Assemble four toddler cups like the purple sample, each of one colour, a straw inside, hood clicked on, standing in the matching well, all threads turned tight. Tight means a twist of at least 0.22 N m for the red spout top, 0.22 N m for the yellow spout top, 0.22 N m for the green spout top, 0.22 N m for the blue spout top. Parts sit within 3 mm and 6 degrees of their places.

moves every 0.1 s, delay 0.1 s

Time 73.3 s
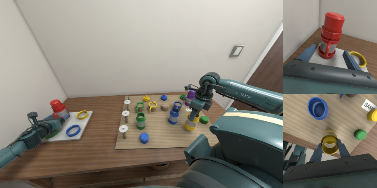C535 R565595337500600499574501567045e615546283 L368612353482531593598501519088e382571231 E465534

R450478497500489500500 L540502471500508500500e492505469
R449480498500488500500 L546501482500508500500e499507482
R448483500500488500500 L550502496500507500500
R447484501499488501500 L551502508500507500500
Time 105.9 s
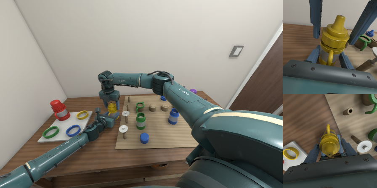C535 R449605366500600500600500490069e519545339 L450618367525531592597500474057e404579253 E465534

R500500500501447500500
R500500500500447500500
R500500500500448500500
R500500500500448500500
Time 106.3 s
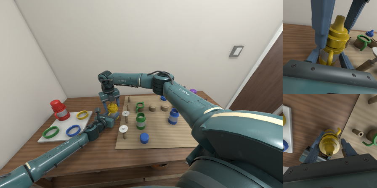C535 R449605366500600500577500564069e519545339 L450618367525531592597500474057e405579253 E465534

R500500500501447501500
R500500500501448501500
R500500500500448500500
R499500500500447500500
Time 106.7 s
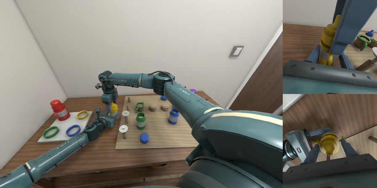C535 R449605366499600500509500600069e520545339 L450618367525531592597500474057e404579253 E465534

R500500500500448500500
R501500500501448500500
R500500500501448500500
R500500500500448500500
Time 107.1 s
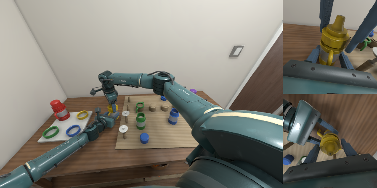C535 R449605366499600500436499577069e519545339 L450618367525531592597500474057e404579253 E465534

R500500500500448500500
R500500500500448500500
R500500500500451500500
R500500499500469500500
